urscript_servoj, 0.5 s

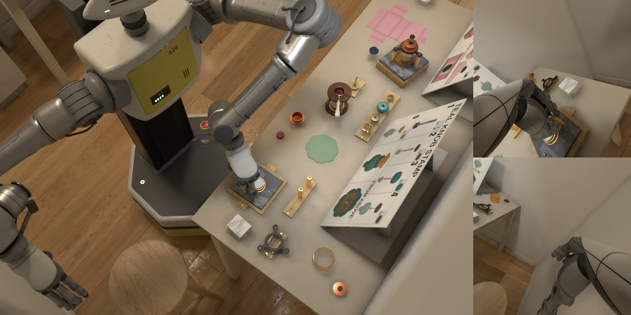R joints -29 78 62 131 89 -87 24, 384 -554 243, 0 0 -100, 100 0 0, 104, tips 9 -10 133, 25 112 135, 7 113 135, -11 113 131. L joints 113 31 -100 120 -118 64 -72, 466 -55 71, 0 0 -100, -96 28 0, 9, tips 16 -36 134, 26 -60 136, 7 -62 135, -11 -46 60. Torso joints 607. Base. Camera 888 -371 1301, -36 26 -89, 71 70 -8
servoj([-0.5098, 1.3563, 1.0746, 2.2793, 1.5612, -1.5255, 0.4198]) # right
rq_move(0) # right
set_thumb([0.009, -0.010, 0.133]) # right
set_index([0.025, 0.112, 0.135]) # right
set_middle([0.007, 0.113, 0.135]) # right
set_ring([-0.011, 0.113, 0.131]) # right
servoj([1.9761, 0.5366, -1.7490, 2.0864, -2.0622, 1.1156, -1.2571]) # left
rq_move(234) # left
set_thumb([0.016, -0.036, 0.134]) # left
set_index([0.026, -0.060, 0.136]) # left
set_middle([0.007, -0.062, 0.135]) # left
set_ring([-0.011, -0.046, 0.060]) # left
set_torso([0.607])
set_base([0.000, 0.000, 0.0000])

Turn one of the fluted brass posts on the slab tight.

servoj([-0.5090, 1.3590, 1.0771, 2.2797, 1.5633, -1.5276, 0.4223]) # right
servoj([1.9655, 0.3019, -1.7217, 1.7727, -1.6274, 1.5920, -0.5720]) # left
rq_move(199) # left
set_thumb([0.015, -0.032, 0.134]) # left
set_index([0.025, -0.071, 0.136]) # left
set_middle([0.007, -0.069, 0.135]) # left
set_ring([-0.011, -0.044, 0.071]) # left
set_torso([0.606])
